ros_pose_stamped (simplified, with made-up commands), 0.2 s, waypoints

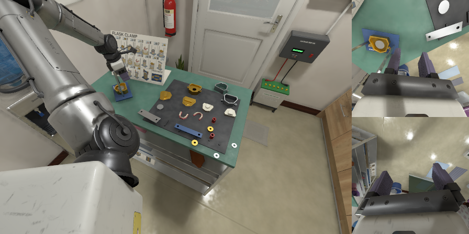R 479 -335 299, 0 0 -100, 0 -100 0, 94. L -23 733 213, 19 6 -98, 29 -96 0, 43. Base. Head 83 53. Camera 169 74 676, 7 60 -80, 99 -12 0
right_pose: {position: {x: 0.4792, y: -0.3353, z: 0.2993}, orientation: {x: 1.000, y: 0.000, z: 0.000, w: 0.001}}
right_gripper: {position: 0.0940}
left_pose: {position: {x: -0.0227, y: 0.7334, z: 0.2132}, orientation: {x: -0.984, y: -0.144, z: -0.099, w: 0.016}}
left_gripper: {position: 0.0432}
base: {forward: 0.0000, left: 0.0000, turn_left: 0.000}
head: {pan: 1.450, tilt: 0.920}

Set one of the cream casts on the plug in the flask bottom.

right_pose: {position: {x: 0.4788, y: -0.3355, z: 0.2993}, orientation: {x: 1.000, y: 0.000, z: 0.000, w: 0.000}}
left_pose: {position: {x: -0.0164, y: 0.7357, z: 0.2152}, orientation: {x: -0.984, y: -0.145, z: -0.099, w: 0.013}}
base: {forward: 0.0000, left: 0.0001, turn_left: 0.000}
head: {pan: 1.448, tilt: 0.920}
